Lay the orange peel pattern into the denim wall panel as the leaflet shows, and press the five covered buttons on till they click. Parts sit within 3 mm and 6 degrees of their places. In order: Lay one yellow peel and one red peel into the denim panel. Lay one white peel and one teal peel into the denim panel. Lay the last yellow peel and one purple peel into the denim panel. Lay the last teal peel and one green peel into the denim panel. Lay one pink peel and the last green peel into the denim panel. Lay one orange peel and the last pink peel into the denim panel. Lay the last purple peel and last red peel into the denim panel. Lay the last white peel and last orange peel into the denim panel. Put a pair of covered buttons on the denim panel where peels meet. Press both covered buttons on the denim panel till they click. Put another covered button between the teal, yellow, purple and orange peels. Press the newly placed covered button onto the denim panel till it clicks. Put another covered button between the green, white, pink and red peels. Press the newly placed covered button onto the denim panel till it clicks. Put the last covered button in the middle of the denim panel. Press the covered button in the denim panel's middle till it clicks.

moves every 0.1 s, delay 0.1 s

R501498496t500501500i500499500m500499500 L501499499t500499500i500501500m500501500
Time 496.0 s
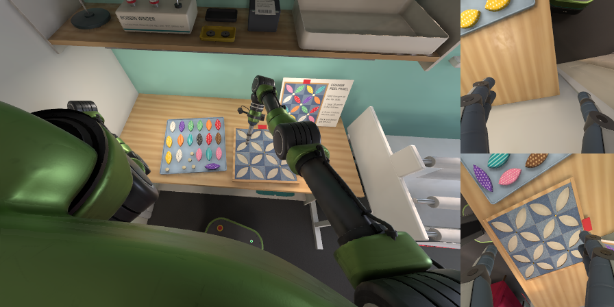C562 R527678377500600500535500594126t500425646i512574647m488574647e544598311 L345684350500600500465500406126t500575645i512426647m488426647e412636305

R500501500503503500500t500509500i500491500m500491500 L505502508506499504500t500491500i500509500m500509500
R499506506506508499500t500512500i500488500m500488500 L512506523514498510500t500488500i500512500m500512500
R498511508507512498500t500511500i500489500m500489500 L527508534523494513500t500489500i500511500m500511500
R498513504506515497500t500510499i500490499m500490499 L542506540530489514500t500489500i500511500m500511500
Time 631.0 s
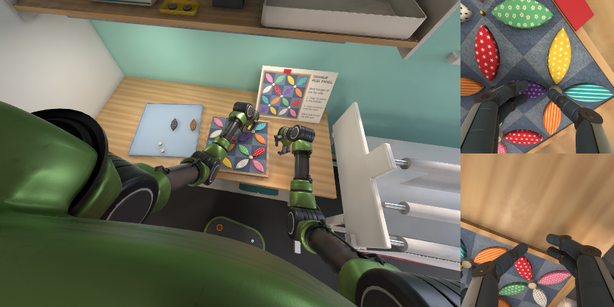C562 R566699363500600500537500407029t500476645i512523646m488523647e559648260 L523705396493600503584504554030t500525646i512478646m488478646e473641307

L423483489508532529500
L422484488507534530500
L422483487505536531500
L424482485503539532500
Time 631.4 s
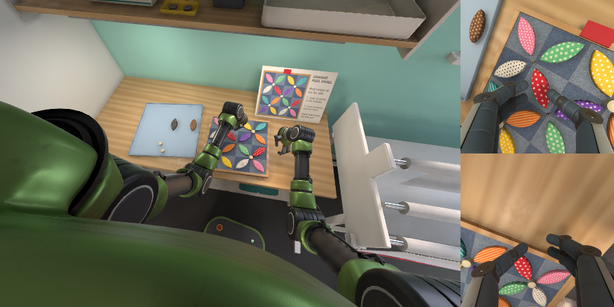C562 R566699363500600500537500407029t500476645i512523646m488523647e560648261 L497698394466592522593529523028t500524645i512478646m488478646e466647298

L424479482500542533500
L426477480497545533500
L429477479493548533500
L434479479489550532500
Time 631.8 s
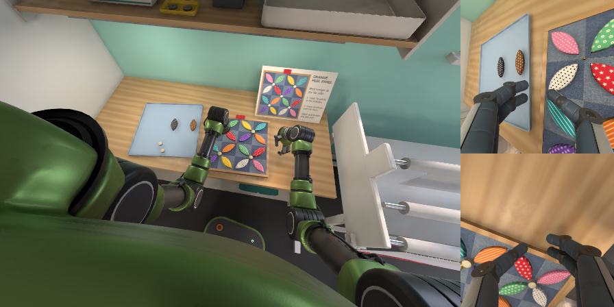C562 R566699363500600500537500407029t500476645i512523646m488523647e560648261 L470691389451574545576562480028t500524645i512478646m488478646e458652286

L440485480485551530500
L446492483481552527500
L449500489478552525500
L451506494476552522500
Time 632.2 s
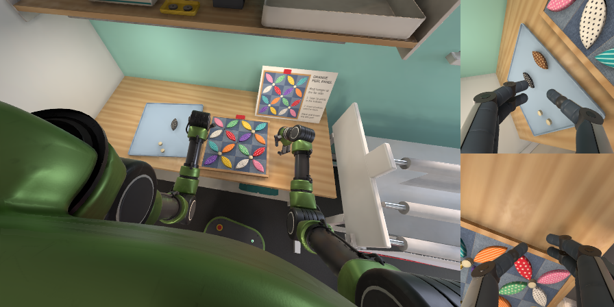C562 R566699363500600500537500407029t500476645i512523646m488523647e560648261 L448685383461566564523574437028t500524645i512478646m488478646e453654276

L450514495472551518500
L447520493468550515500
L441524489464548512500
L436524485461547510500
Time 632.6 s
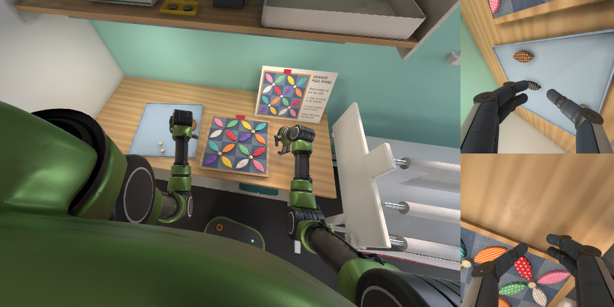C562 R566699363500600500537500407029t500476645i512523646m488523647e560648261 L431690381484580558461549422028t500524645i512478646m488478646e451654278

L430520480459544507500
L430514476461541504500
L443507478469530502500
L461502483479520501500
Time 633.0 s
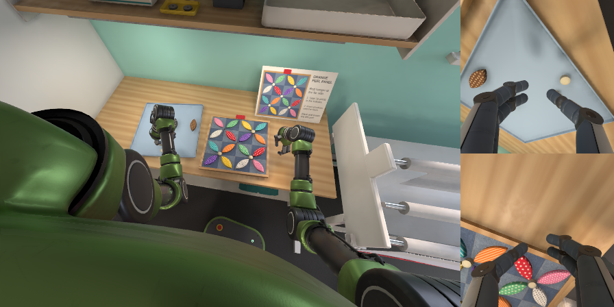C562 R566699363500600500537500407029t500476645i512523646m488523647e560648261 L409698374499598519419510442028t500524645i512478646m488478646e445651290

L480500490489510501500
hold
hold
hold
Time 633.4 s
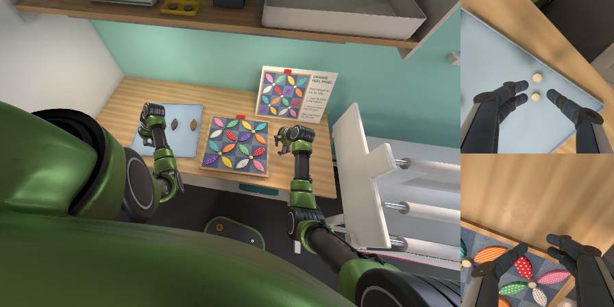C562 R566699363500600500537500407029t500476645i512523646m488523647e560648261 L399699370500600500410500456028t500524645i512478646m488478646e441649295

hold
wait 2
L501498499
L502498499
hold
